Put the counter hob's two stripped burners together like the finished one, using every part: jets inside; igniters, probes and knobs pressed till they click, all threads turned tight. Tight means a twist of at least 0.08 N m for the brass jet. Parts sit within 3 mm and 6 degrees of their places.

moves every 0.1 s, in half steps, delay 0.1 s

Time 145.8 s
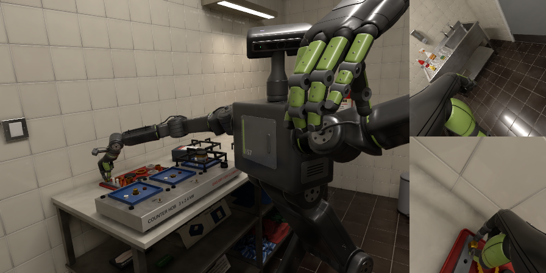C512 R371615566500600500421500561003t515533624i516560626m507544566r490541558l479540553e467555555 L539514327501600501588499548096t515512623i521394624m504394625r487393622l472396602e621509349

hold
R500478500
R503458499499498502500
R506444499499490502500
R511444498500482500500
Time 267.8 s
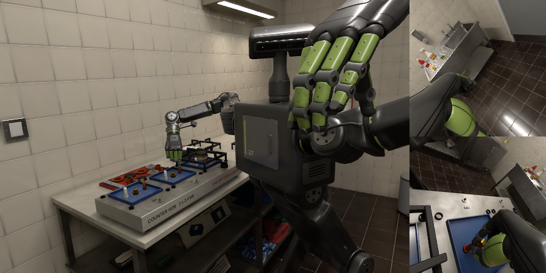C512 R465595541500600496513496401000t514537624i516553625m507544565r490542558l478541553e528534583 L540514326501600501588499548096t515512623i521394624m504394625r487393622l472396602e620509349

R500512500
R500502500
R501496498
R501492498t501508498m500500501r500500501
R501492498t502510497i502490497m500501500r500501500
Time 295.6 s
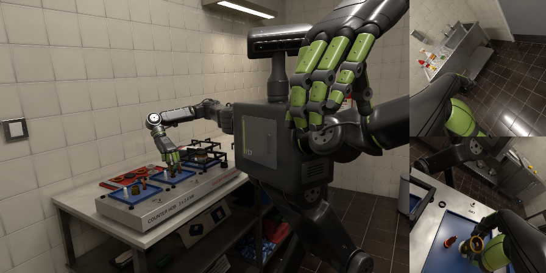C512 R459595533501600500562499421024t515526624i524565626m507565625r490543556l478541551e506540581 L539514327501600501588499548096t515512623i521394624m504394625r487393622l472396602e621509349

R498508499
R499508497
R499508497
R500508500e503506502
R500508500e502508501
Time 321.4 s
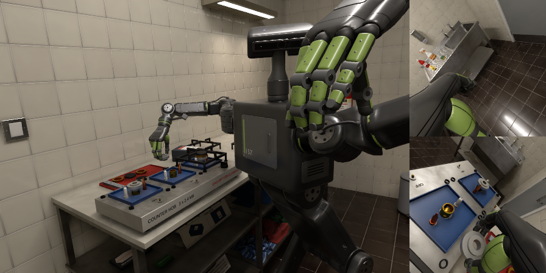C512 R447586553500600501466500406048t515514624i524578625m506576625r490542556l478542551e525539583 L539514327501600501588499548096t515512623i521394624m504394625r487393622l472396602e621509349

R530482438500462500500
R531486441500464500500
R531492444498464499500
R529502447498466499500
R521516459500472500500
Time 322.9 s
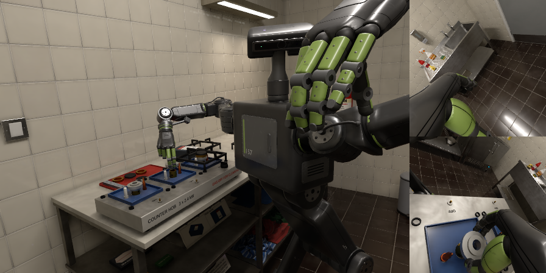C512 R459590532500600500514500401048t514514624i524578625m506576625r490543556l478542551e520539583 L539514327501600501588499548096t515512623i521394624m504394625r487393622l472396602e621509349

hold
R497498501
hold
hold
Rt503522497
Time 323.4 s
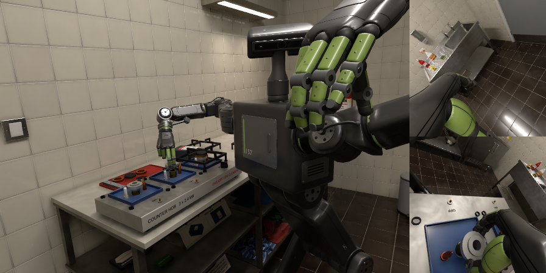C512 R458590533500600500514500401048t513513624i524577625m507576625r490543556l478542551e520539583 L539514327501600501588499548096t515512623i521394624m504394625r487393622l472396602e621509349

R501500498
R501504498e500510500
R501506498e500510500
R501506498e504502500
R501506498
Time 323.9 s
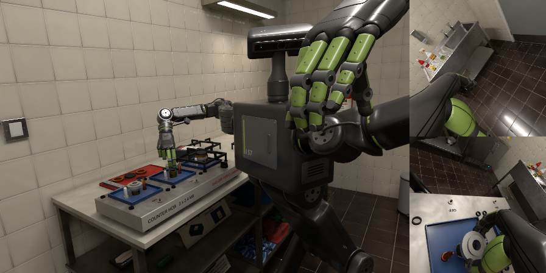C512 R459591532500600500514500401048t514513624i524578625m507576625r490543556l478542551e520540583 L539514327501600501588499548096t515512623i521394624m504394625r487393622l472396602e620509349

R499506497
R499506497
R498508499
R498508499
R498508499
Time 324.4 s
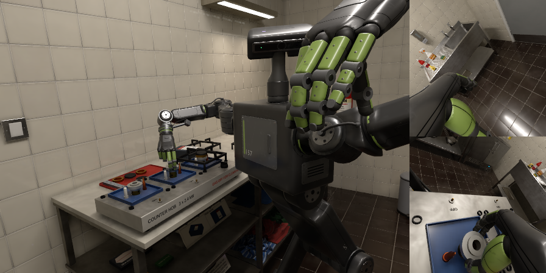C512 R459593532500600500514500401048t514513624i524578625m507576625r490543556l478542551e520540583 L539514327501600501588499548096t515512623i521394624m504394625r487393622l472396602e620509349

R500510500
R500510500
R500506500
R498502499t503522496i498489498
hold
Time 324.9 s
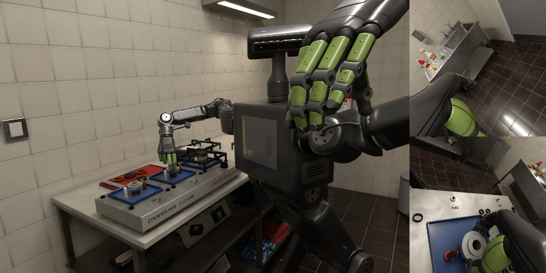C512 R459595532500600500514500401048t515513624i524578625m507576625r490543556l478542551e520540583 L539514327501600501588499548096t515512623i521394624m504394625r487393622l472396602e620509349

hold
Rt501511499i499494500m500495499
R498500499t499500500i501500500m500499500
Rt499498500i500502500m500502500
R500498500t499496500i500504500m500504500
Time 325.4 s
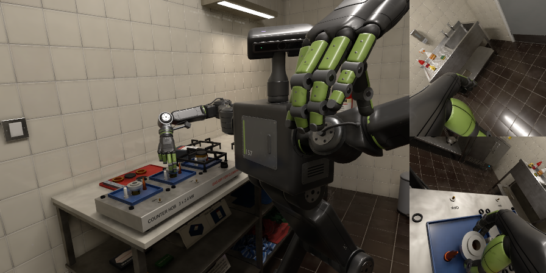C512 R459595532500600500514500401052t515511624i524579625m507577625r490543556l478542551e520540583 L539514327501600501588499548096t515512623i521394624m504394625r487393622l472396602e620509349

Rt500491500i500510500m500512500r500499502l500499501
R498496499t500492500r500498506l501497503
R498480499t500496500i500505500r500499504l501498505
R497460501500502500500t500501500m499502500r500497504
R494452506500508500500r500499505l500500502
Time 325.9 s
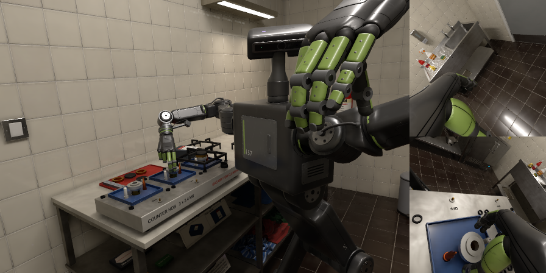C512 R459592532500600500514500401070t515504625i524588625m507589625r490541560l479539555e520540583 L539514327501600501588499548096t515512623i521394624m504394625r487393622l472396602e620509349

R487454513500516500500l500500503
R477468525500526500500r500501504
R467482536500534500500l500500503
R462494545500536500500
R461504546500536500500
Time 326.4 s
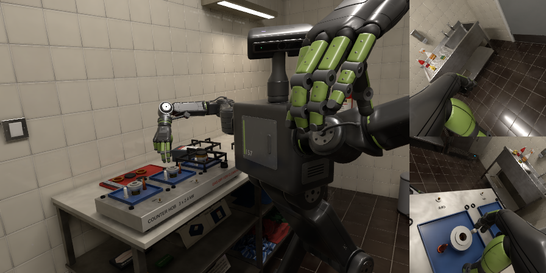C512 R452584540500600500489500401068t515505625i524588626m506589625r490540566l478539559e523539583 L539514327501600501588499548096t515512623i521394624m504394625r487393622l472396602e620509349

R461510546500536500500
R460514548500536500500
R461516546500536500500e502508501
R459518545502536501500
R459518545502536501500
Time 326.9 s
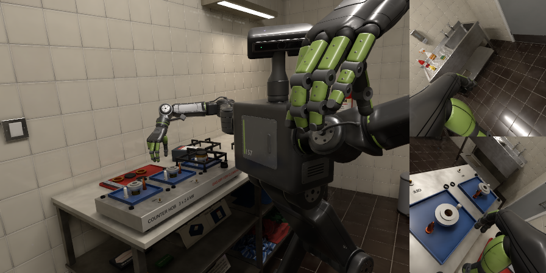C512 R442588553500600499457500410068t515505625i524588626m506589625r490540566l478539559e523540583 L539514327501600501588499548096t515512623i521394624m504394625r487393622l472396602e621509349

R461520546502536501500
R464520546500536500500
R464520546500536500500
R461518546502536501500
R462518545502536501500
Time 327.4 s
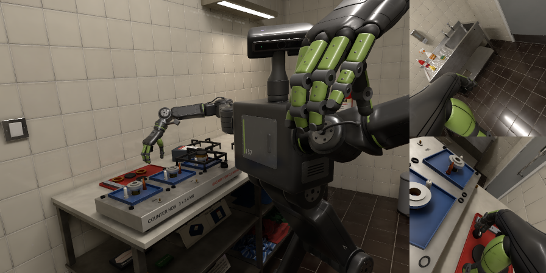C512 R432593566500600500429500429068t515505625i524588626m506589625r490540566l478539559e520539583 L539514327501600501588499547096t515512623i521394624m504394625r487393622l472396602e621509349

R465520544500536500500
R464520546500536500500
R462518545502536501500
R462518545502536501500
R462518545502536501500
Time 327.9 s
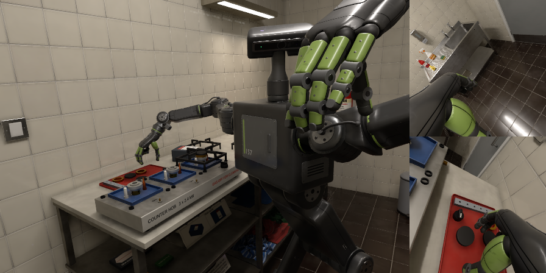C512 R422599578500600499410500457068t515505625i524588626m506589625r490540566l478539559e515538582 L539514327501600501588499548096t515512623i521394624m504394625r487393622l472396602e621509349

R461520546502536501500
R461520546500536500500
R462520545500536500500
R463518543502536501500
R465518544502536501500
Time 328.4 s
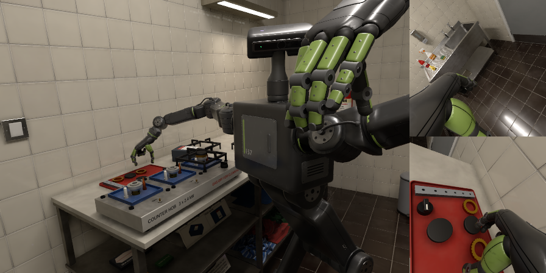C512 R412605591500600499401500489068t515505625i524588626m506589625r490540566l478539559e506538581 L539514327501600501588499548096t515512623i521394624m504394625r487393622l472396602e621509349

R468516539502532501500
R472514532503526499500
R480508523500518500500
R488504516500512500500
hold
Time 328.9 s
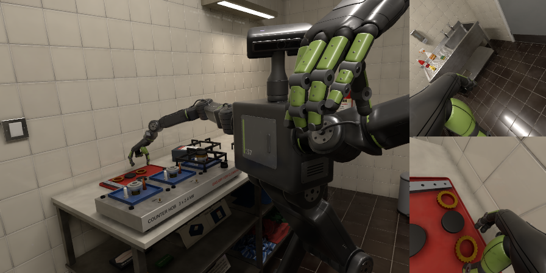C512 R406608599500600499401500511068t515505625i524588626m506589625r490540566l478539559e499539578 L539514327501600501588499548096t515512623i521394624m504394625r487393622l472396602e621509349

R498498499502502501500
hold
hold
R499498497
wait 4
R502506497
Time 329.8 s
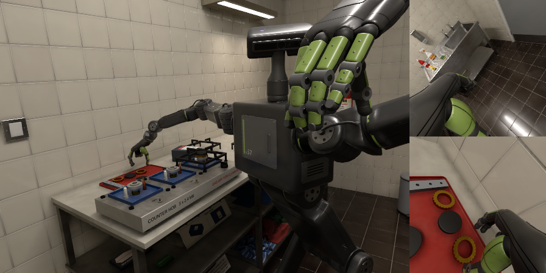C512 R405608599500600500401500512068t515505625i524588626m506589625r490540566l478539559e499539578 L539514327501600501588499548096t515512623i521394624m504394625r487393622l472396602e621509349

R502516497
R501524498
R500528500
R501528498
R501528498
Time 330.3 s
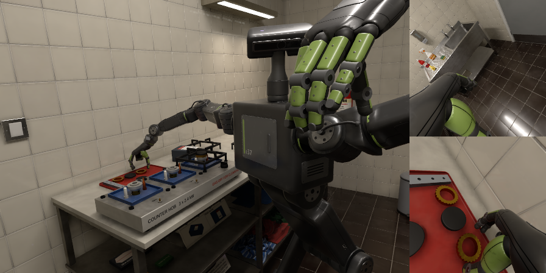C512 R405614599500600500401500512068t515505625i524588626m506589625r490540566l478539559e497540578 L539514327501600501588499548096t515512623i521394624m504394625r487393622l472396602e621509349

R501522498501500498500
R499514497
hold
R500500500
hold
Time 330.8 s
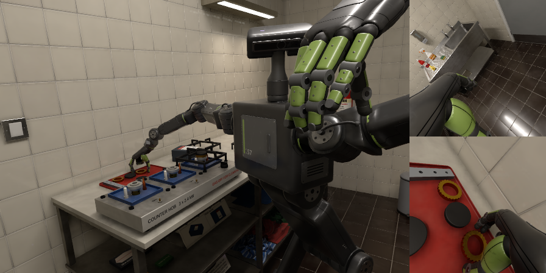C512 R405619599501600500401500512068t515505625i524588626m506589625r490540566l478539559e495541577 L539514327501600501588499548096t515512623i521394624m504394625r487393622l472396602e621509349

hold
Rt500504500i500495500m500495500
hold
Rt500504500i500495500m500495500
Rt500504500i500495500m500495500
Rt500504500i500495500m500495500
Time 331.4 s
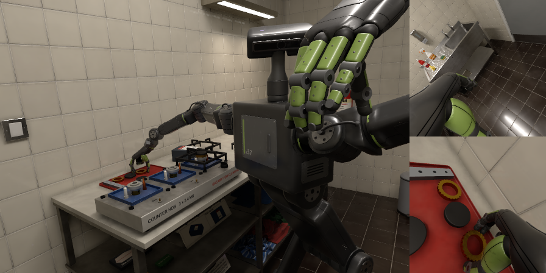C512 R405619599500600500401500512059t515509625i524583626m506583625r490540566l478539559e495541577 L539514327501600501588499548096t515512623i521394624m504394625r487393622l472396602e621509349

Rt500504500i500495500m500495500
Rt500504500i500495500m500495500
Rt500504500i500495500m500495500
Rt500501500i500499500m500499500
Rt501509499i499497499m500497499r500500499l501500499
Rt501517498i499493499m500494498r500500497l501500497
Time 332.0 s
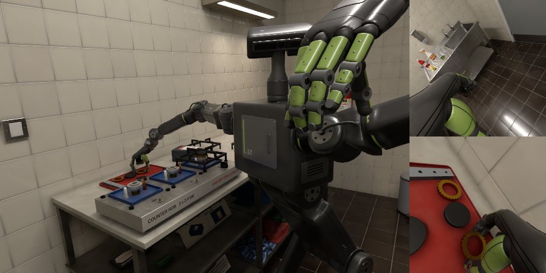C512 R405619599500600500401500512050t515512625i524577626m506577626r490540566l478539559e495541577 L539514327501600501588499548096t515512623i521394624m504394625r487393622l472396602e621509349

Rt502522496i499490498m500491497
Rt501520497r500500497l501500497
Rt501521496i499488498m500489497r500500497
Rr500500497l500501498
Rr500500497l500500498
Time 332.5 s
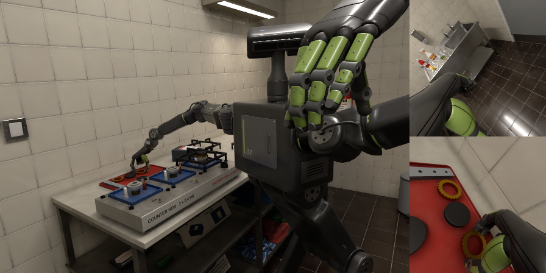C512 R405619599501600500401501512047t515514624i524577625m506577625r490540562l479539555e495541577 L539514327501600501588499548096t515512623i521394624m504394625r487393622l472396602e621509349

Rr500500497l500500498
R501494498
R500478496r500501498l500501498
R503460492
R506450473500498500500
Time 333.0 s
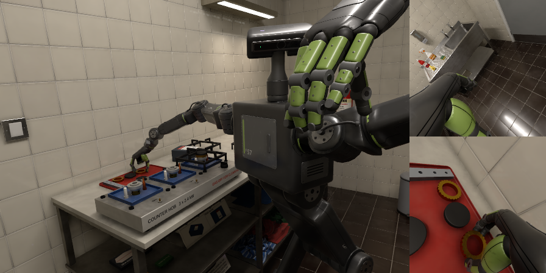C512 R405616599500600500401500512047t515514624i524577625m506577625r491541558l479540552e497540578 L539514327501600501588499548096t515512623i521394624m504394625r487393622l472396602e621509349

R511446450500496500500r499501499l500501499
R515452424499494502500
R519464408500494500500e537484509
R519470400500494500500r500501499e527484506
R519472400500494500500e521488504
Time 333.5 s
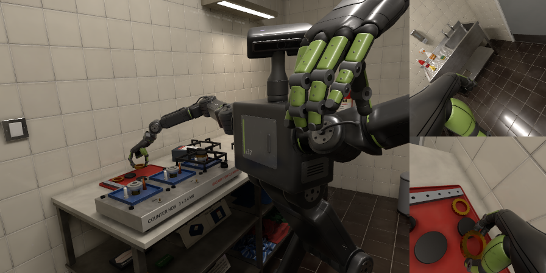C512 R409605582500600500400500508047t515514624i524577625m506577625r490542557l478541551e506535580 L539514327501600501588499548096t515512623i521394624m504394625r487393622l472396602e620509349

R519472400498492499500e515490503
R519472400497492501500
R519474400498494499500
R519472400500494500500
R519472400500494500500
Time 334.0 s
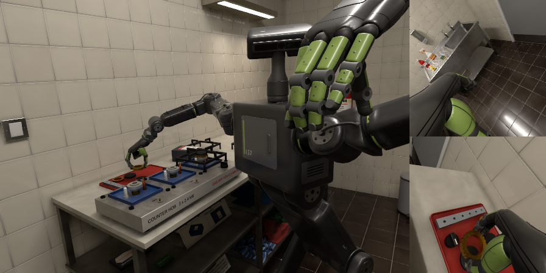C512 R414598556500600500400500502047t515514624i524577625m506577625r490542556l478541551e508532581 L539514327501600501588499548096t515512623i521394624m504394625r487393622l472396602e620509349

R516472401498494499500
R506474402498494499500
R494474401500492500500
R487474401500492500500
R490472401498494499500
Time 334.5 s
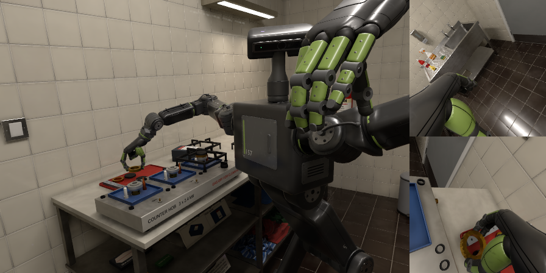C512 R416591530500600500400500496047t515514624i524577625m506577625r490542556l478541551e498536578 L539514327501600501588499548096t515512623i521394624m504394625r487393622l472396602e620509349

R505472403498494499500
R523472405500494500500
R535476408500494500500
R541480410500492500500
R540492423
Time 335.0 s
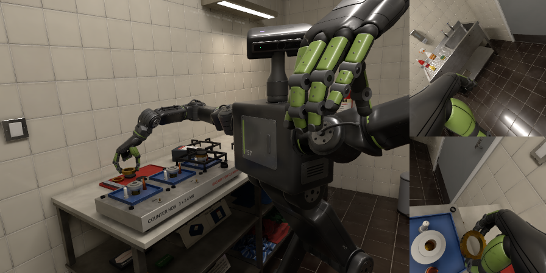C512 R420585504500600500400500490047t515514624i524577625m506577625r490542556l478541551e484541571 L539514327501600501588499548096t515512623i521394624m504394625r487393622l472396602e620509349

R535504437500494500500
R523514460
R514518478498498499500
R505512492
R504504498
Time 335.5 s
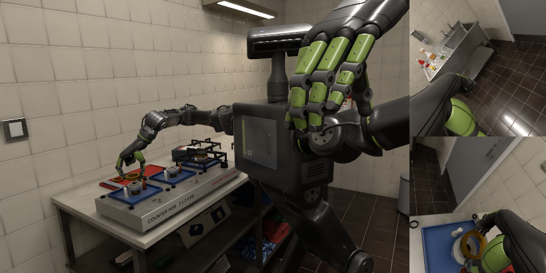C512 R427588492500600500401500487047t515514624i524577625m506577625r490542556l478541551e478544568 L539514327501600501588499548096t515512623i521394624m504394625r487393622l472396602e620509349

hold
hold
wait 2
R499498502
R500498504
hold
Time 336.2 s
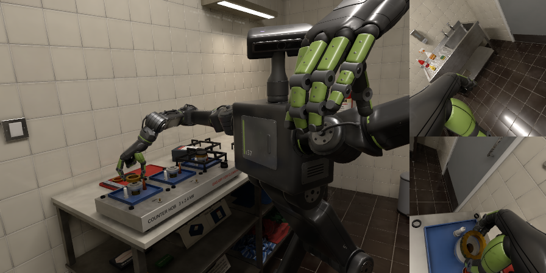C512 R427588492500600500401500487047t515514624i524577625m506577625r490542556l478541551e478544568 L539514327501600501588499548096t515512623i521394624m504394625r487393622l472396602e620509349

hold
hold
R500500500
R502502501
R502506501
R502508501
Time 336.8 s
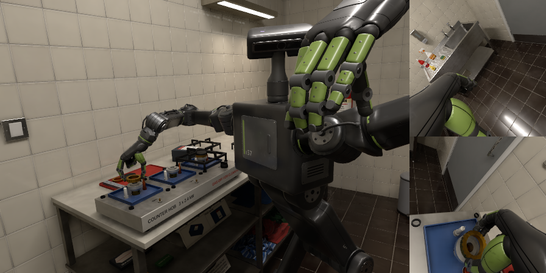C512 R427589492500600500401500487047t515514624i524577625m506577625r490542556l478541551e479544568 L539514327501600501588499548096t515512623i521394624m504394625r487393622l472396602e620509349

R503506499
R503504499
R502506501
R502508501
R500508500
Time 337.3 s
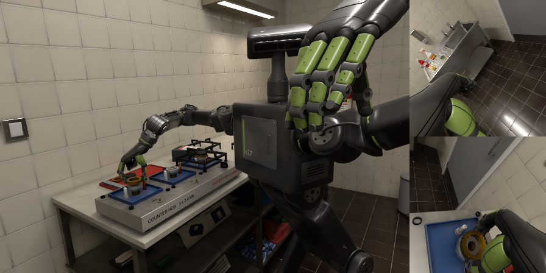C512 R428591492500600500401500487047t515514624i524577625m506577625r490542556l478541551e479544568 L539514327501600501588499548096t515512623i521394624m504394625r487393622l472396602e620509349

R500508500
R500506500
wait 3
Rt501511499i499494499m500495499
Rt500501500i500499500m500499500
Rt500498500i500502500m500502500
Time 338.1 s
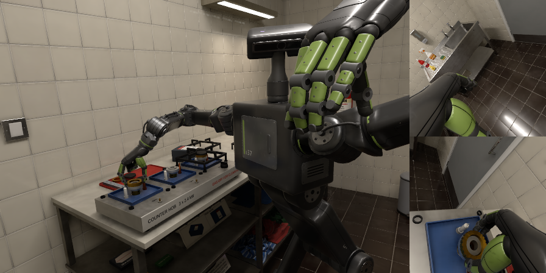C512 R427592492500600500401500487049t515513624i524577625m506577625r490542556l478541551e479545568 L539514327501600501588499548096t515512623i521394624m504394625r487393622l472396602e620509349

Rt500496500i500504500m500504500
Rt500492500i500510500m500510500r500499502l500499501
Rr500497503l501497503
Rt500497500i500505500m500505500r500499506l500498505
Rr500499504
